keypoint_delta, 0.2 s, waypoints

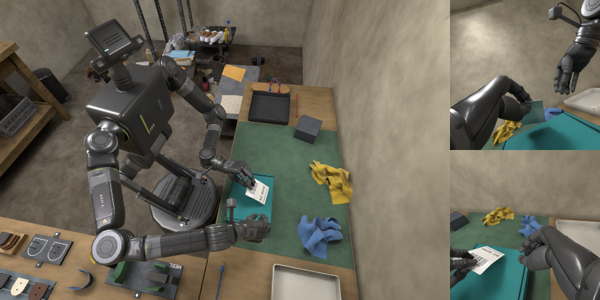R 79 813 270, 18 76 62, 96 0 -27, 3, tips 15 38 125, 21 56 125, 4 56 125, -12 57 122, -27 58 109. L 55 806 392, 67 50 -55, -52 84 14, 0, tips 15 -41 123, 24 -50 125, 6 -54 125, -10 -42 56, -22 -42 51. Base. Camera 981, -4 81 58, 100 5 0

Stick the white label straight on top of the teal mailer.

R500500500504500499496500501t500499500i500500500m500499499r500500500l500501500 L500499501t501492497i498506497m500503498r500500500l501501501 B500500500
